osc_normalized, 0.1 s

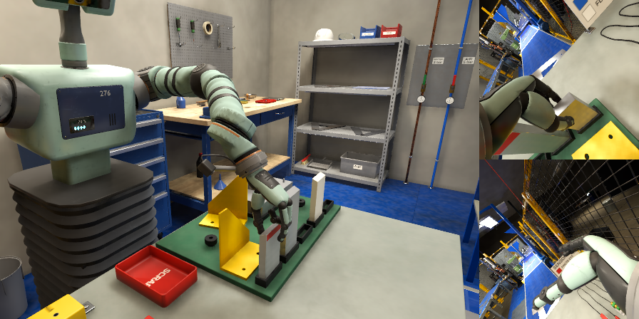R 387 -235 523, 82 57 -7, 57 -82 -2, 81, tips 13 -10 103, 18 89 104, 3 90 105. L 666 -34 110, 0 -1 -100, -100 1 0, 15, tips 12 -20 105, 12 -59 106, 5 -36 62. Base. Camera 880 -461 401, -53 80 -30, 83 55 0

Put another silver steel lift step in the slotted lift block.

[0.000, 0.000, 0.000, 0.000, 0.000, 0.000, -1.00, 0.000, 0.000, 0.000, 0.000, 0.000, 0.000, 0.000, 0.000, 0.000, 0.000, 0.000, 0.000, 0.000, 0.000, 0.000, 0.82, 0.000, 0.000, 0.000, 0.006, 0.013, -0.006, 0.000, 0.000, 0.000, 0.000, 0.000, 0.000]
